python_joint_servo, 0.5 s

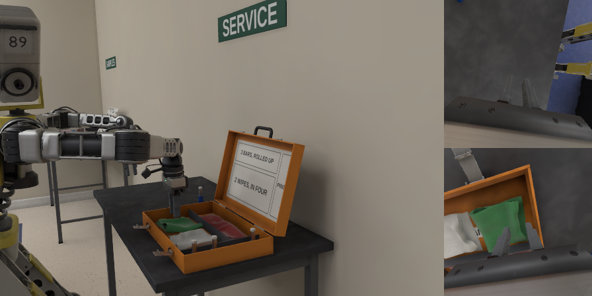R joints 89 39 -99 95 -92 80 -121, 470 -169 45, 1 0 -100, 5 100 0, 32. L joints 95 64 -97 106 -73 72 -53, 426 226 107, 1 -37 -93, -100 3 -2, 19. Torso joints 355. Base. Camera 64 -1391 450, 42 89 -16, 90 -43 -3
right.servo_j([1.561, 0.680, -1.735, 1.659, -1.601, 1.398, -2.111])
right.gripper.move(0.032)
left.servo_j([1.655, 1.117, -1.701, 1.859, -1.267, 1.253, -0.918])
left.gripper.move(0.019)
torso.move(0.355)
base.move(0.000, 0.000, 0.000)

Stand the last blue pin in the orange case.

right.servo_j([1.581, 0.683, -1.723, 1.665, -1.583, 1.423, -2.112])
